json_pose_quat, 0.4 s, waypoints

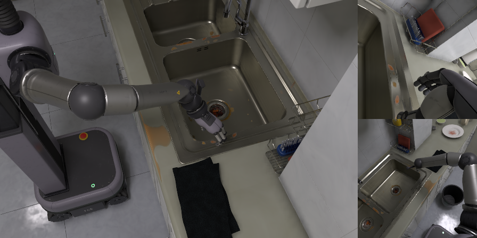R 557 -381 898, 3 1 -100, 60 -80 1, 54, tips 13 6 105, 18 72 106, 3 73 105, -10 73 102. Camera 288 -875 1869, 16 51 -85, 95 -30 0
{"arm": {"position": [0.557, -0.381, 0.898], "rotation": [0.000, -0.948, -0.319, -0.017], "gripper": 0.054, "thumb": [0.013, 0.006, 0.105], "index": [0.018, 0.072, 0.106], "middle": [0.003, 0.073, 0.105], "ring": [-0.010, 0.073, 0.102]}}

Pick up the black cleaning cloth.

{"arm": {"position": [0.462, -0.543, 0.886], "rotation": [-0.001, -0.969, -0.245, -0.001], "middle": [0.003, 0.072, 0.105]}}
